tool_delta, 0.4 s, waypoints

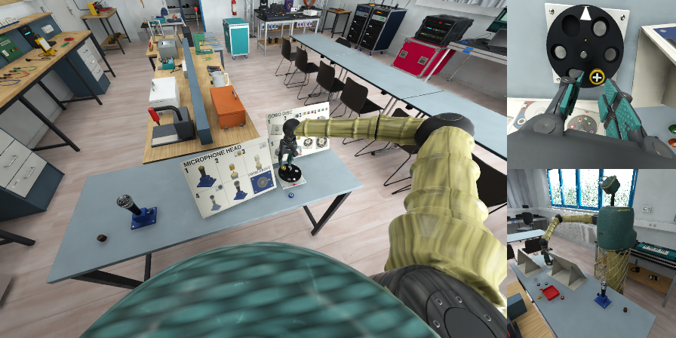R 179 714 657, 0 100 1, -100 0 -9, 37. Base. Head -10 50. Camera 1656, 0 77 64, 100 0 0

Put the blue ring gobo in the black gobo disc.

R556479485501501485517 B500500500
